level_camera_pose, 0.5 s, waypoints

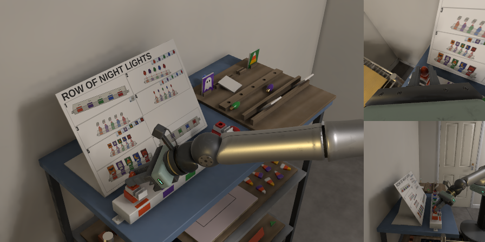R -124 738 741, -81 56 18, 23 1 97, 21. Base. Camera 1703, 0 61 80, 100 0 0
R469685435419556518523501597021 B500500500

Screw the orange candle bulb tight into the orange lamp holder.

R469685435430556545554500584036 B499500500
